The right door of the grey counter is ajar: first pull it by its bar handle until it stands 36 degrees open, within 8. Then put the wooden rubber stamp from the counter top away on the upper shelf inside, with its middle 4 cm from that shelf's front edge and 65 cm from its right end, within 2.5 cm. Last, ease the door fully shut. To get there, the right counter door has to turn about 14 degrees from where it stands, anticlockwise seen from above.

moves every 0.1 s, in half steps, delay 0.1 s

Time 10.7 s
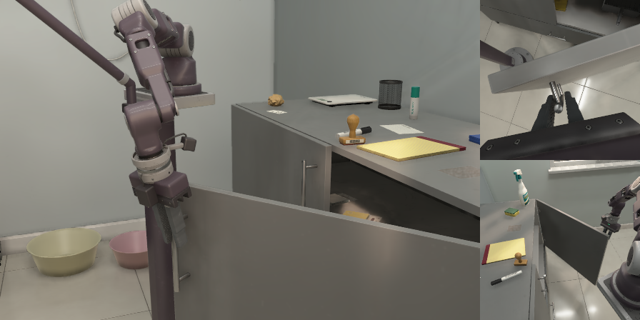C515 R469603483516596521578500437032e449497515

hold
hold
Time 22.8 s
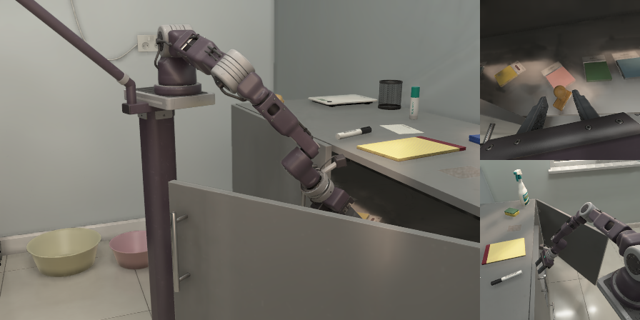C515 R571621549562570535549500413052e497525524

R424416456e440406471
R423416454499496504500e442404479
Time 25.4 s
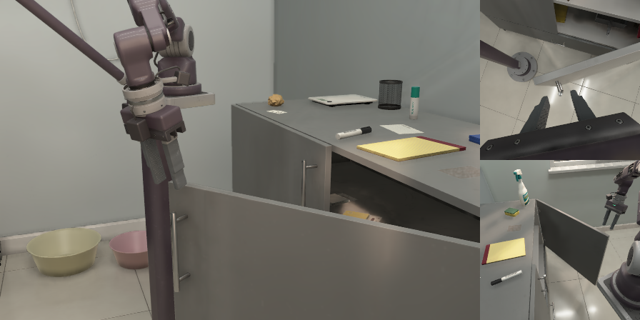C515 R467575480517596521577500437045e449478521

R504620506
R509604512
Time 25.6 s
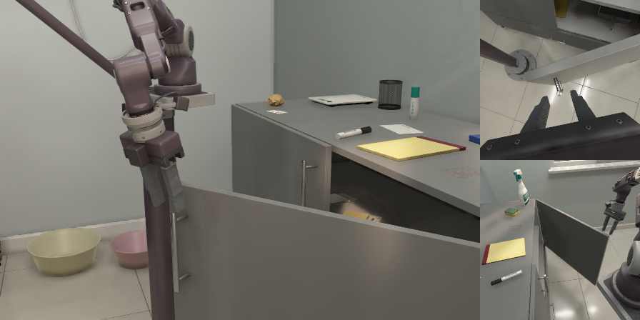C515 R467587480517596521578500437045e449485518

R512584515
R509560512
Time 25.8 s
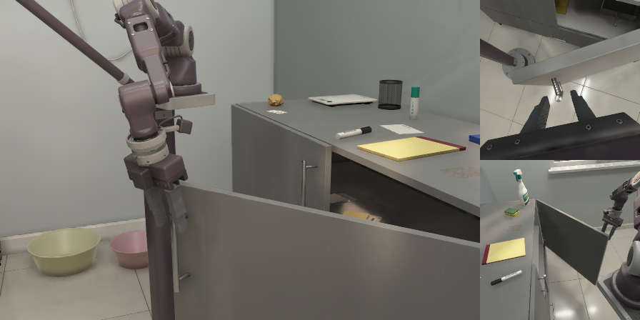C515 R468597481517596521578500437045e450492516

R507540509
R505522504
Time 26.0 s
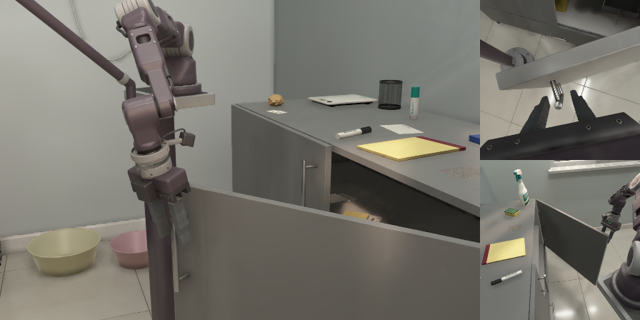C515 R468602483517596521578500437045e450495515

hold
hold
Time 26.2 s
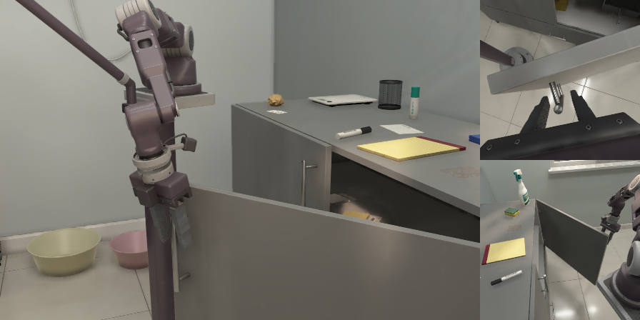C515 R469604483517596521578500437045e451497515

R500498500500500500460
R500498500500500500460
R500500500500500500460
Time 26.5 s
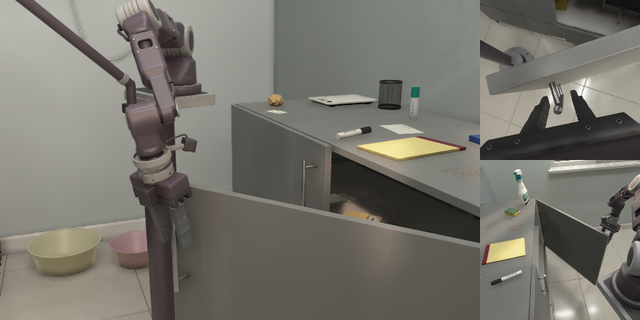C515 R469604483516596520578500437045e451497515

hold
hold
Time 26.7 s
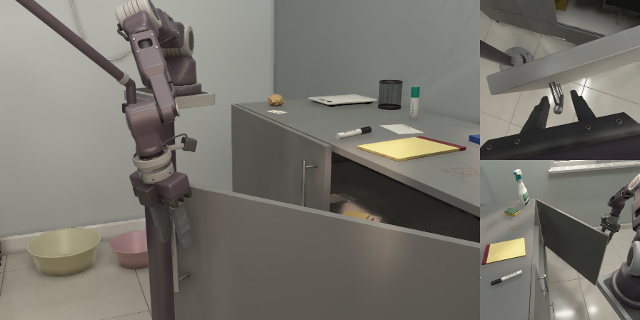C515 R469604483516596520578500437045e451497515

R500500500500500500476
hold
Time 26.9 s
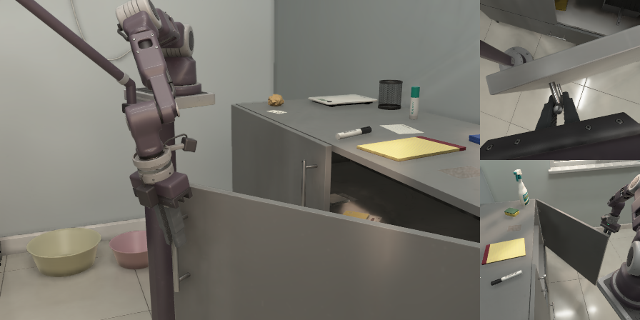C515 R469604483516597520578500437011e451497515

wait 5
R505500510500502500500
R514500522500506500500
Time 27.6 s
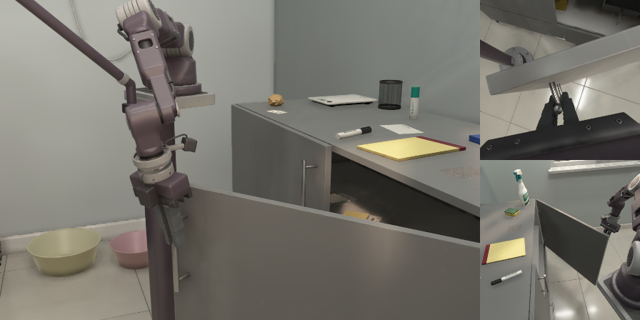C515 R469604483516597520578500437012e451496515

R525500538500508500500
R531500549500508500500
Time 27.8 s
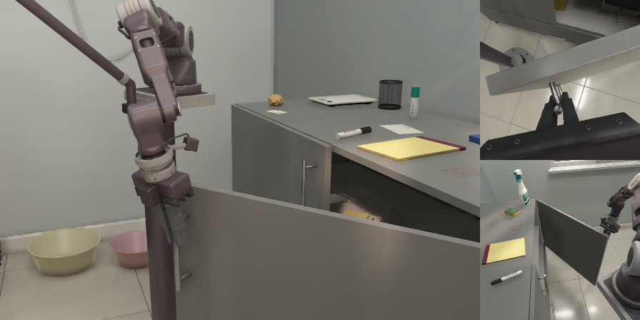C515 R470604485516597520577500436012e451495515

R543500564501510498500
R554500574501514498500
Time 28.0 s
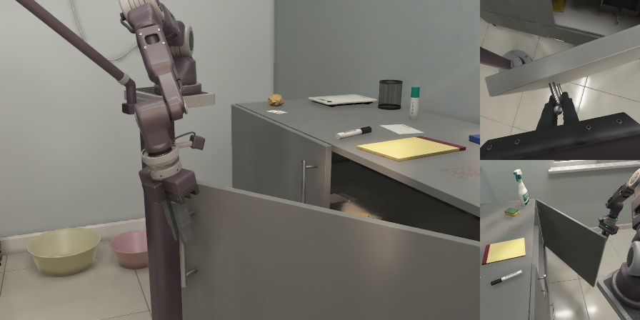C515 R474604491517597519574500433012e454489516

R566500585503516499500
R571500587503516499500
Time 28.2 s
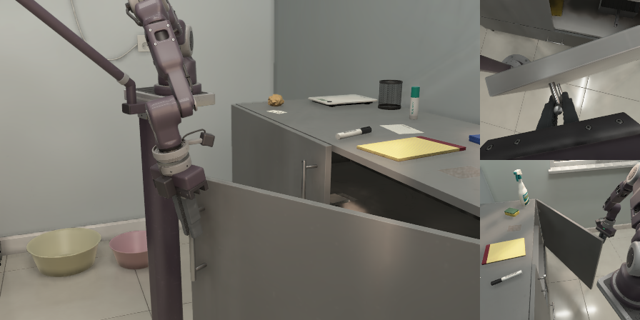C515 R478604496518597518571500430012e457487517

R576500586501518498500
R580500585501518498500
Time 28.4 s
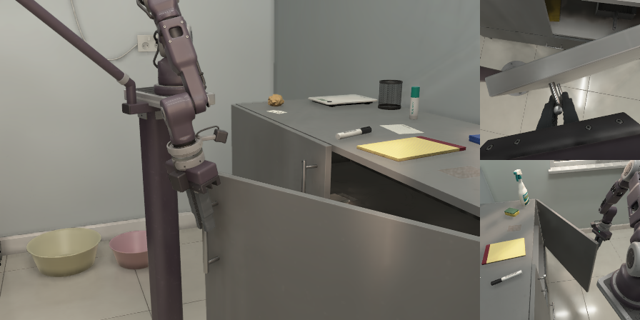C515 R484604504518597517567500426012e462483518

R582500582503518499500
R584500580503516499500
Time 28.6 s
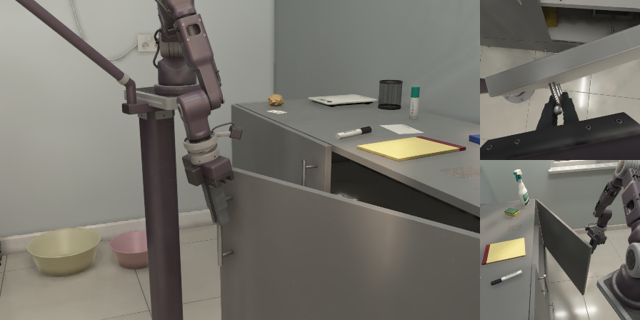C515 R491604513519597515562500421012e470480520

R587500577501516496500
R589498574501518496500
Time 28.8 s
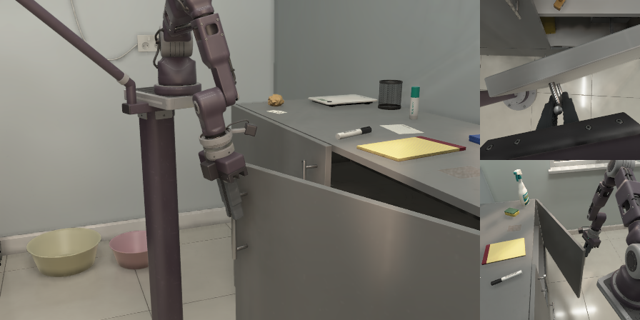C515 R499604521520597514557500418012e478478522

R592498570501518496500
R593498567501518498500
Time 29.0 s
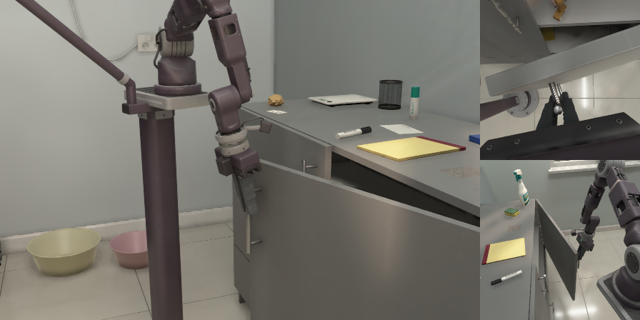C515 R510604529521597512550500413012e491477527

R598498566501518498500
R597498562501518498500
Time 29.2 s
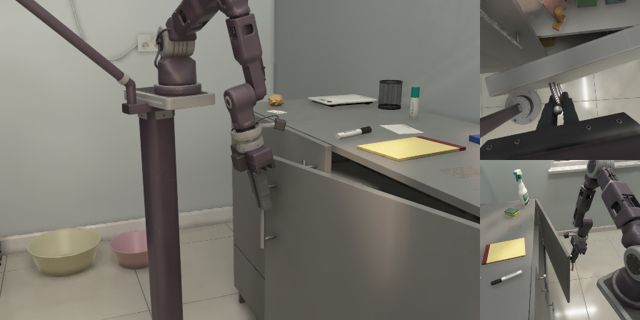C515 R519604536522597511545500410012e500477532

R595498557501516496500
R591498549501514496500
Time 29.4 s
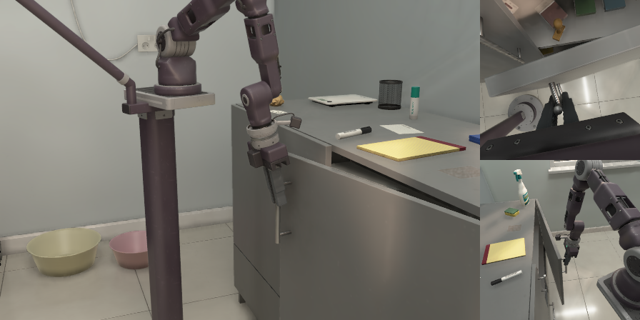C515 R526604541522597510540500408012e505477535

R581498541501514496500
R571498533501512496500
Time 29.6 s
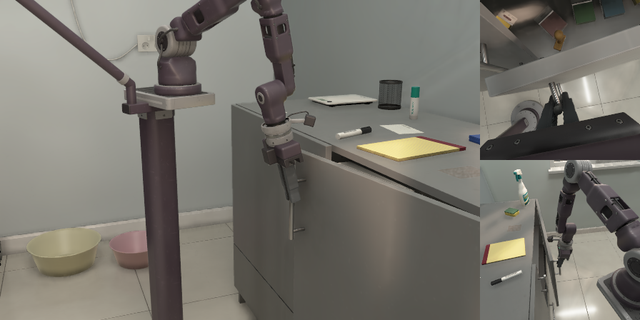C515 R534604546523597509535500406012e512478542

R555498526501510496500
R544498520501508496500
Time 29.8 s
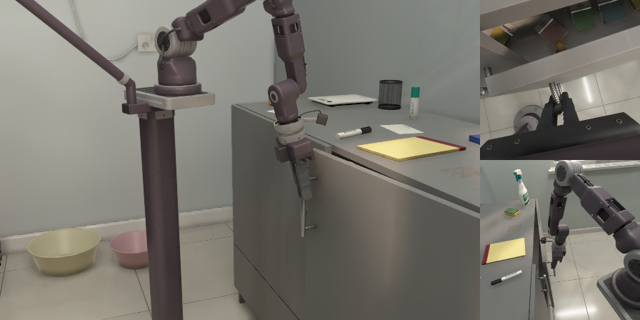C515 R541604549523597508531500405012e518478547

R533498514
R526498509501504496500
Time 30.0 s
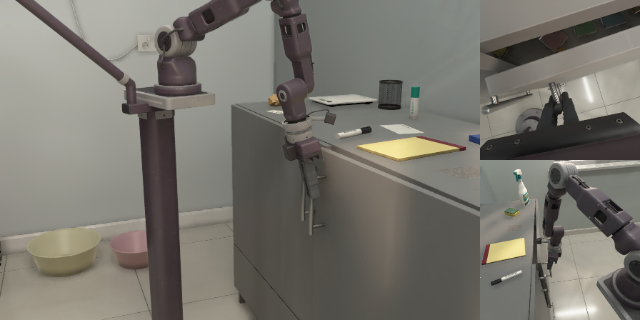C515 R546604552523597507528500404012e521478552

R521498507
R519498507501504496500
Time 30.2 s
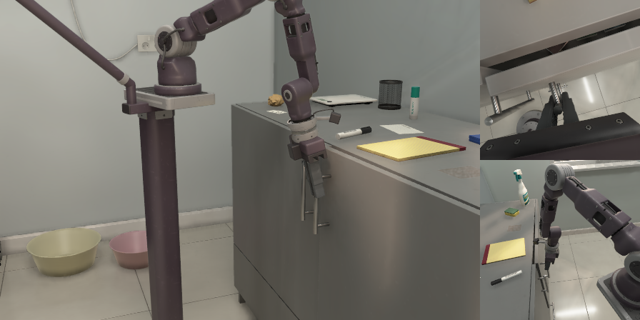C515 R549604553523597507527500404012e523478554

hold
hold
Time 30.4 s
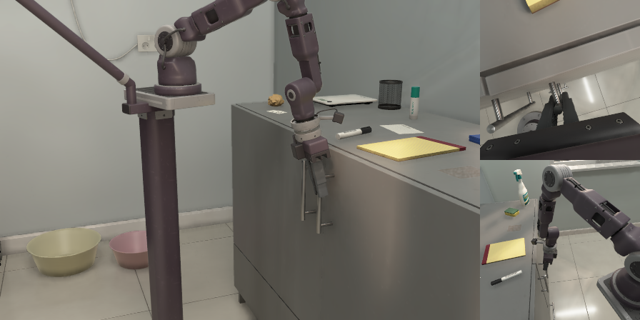C515 R551604554524597506526500403012e524479556

hold
R504498499501500498532
